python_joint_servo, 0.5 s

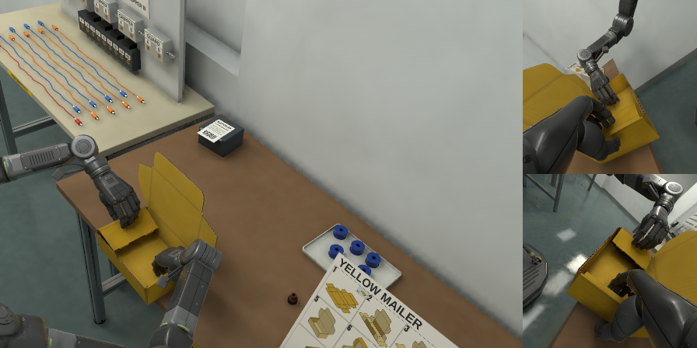R joints 47 25 -52 76 81 -71 -61, 478 -76 16, 1 3 -100, -3 100 3, 65, tips 15 7 124, 21 85 125, 4 87 125, -12 87 122, -27 90 109. L joints 35 34 -31 84 94 -74 -67, 469 137 73, 4 -31 -95, -7 95 -32, 26, tips 15 -26 124, 21 -68 126, 4 -67 124, -12 -68 121, -27 -70 109. Torso joints 313. Base. Camera -30 -772 1171, 57 49 -66, 72 -68 12
right.servo_j([0.815, 0.442, -0.900, 1.319, 1.419, -1.242, -1.072])
right.gripper.move(0.065)
right.move_thumb(0.015, 0.007, 0.124)
right.move_index(0.021, 0.085, 0.125)
right.move_middle(0.004, 0.087, 0.125)
right.move_ring(-0.012, 0.087, 0.122)
right.move_little(-0.027, 0.090, 0.109)
left.servo_j([0.615, 0.591, -0.544, 1.461, 1.636, -1.291, -1.173])
left.gripper.move(0.026)
left.move_thumb(0.015, -0.026, 0.124)
left.move_index(0.021, -0.068, 0.126)
left.move_middle(0.004, -0.067, 0.124)
left.move_ring(-0.012, -0.068, 0.121)
left.move_little(-0.027, -0.070, 0.109)
torso.move(0.313)
base.move(0.000, 0.000, 0.000)

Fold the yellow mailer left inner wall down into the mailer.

right.servo_j([0.815, 0.432, -0.920, 1.300, 1.396, -1.246, -1.065])
right.gripper.move(0.069)
right.move_thumb(0.015, 0.006, 0.124)
right.move_index(0.021, 0.087, 0.126)
right.move_middle(0.003, 0.094, 0.127)
right.move_ring(-0.012, 0.088, 0.122)
left.servo_j([0.703, 0.560, -0.686, 1.464, 1.426, -1.319, -1.022])
left.move_thumb(0.015, -0.027, 0.124)
left.move_index(0.021, -0.068, 0.125)
left.move_middle(0.004, -0.067, 0.126)
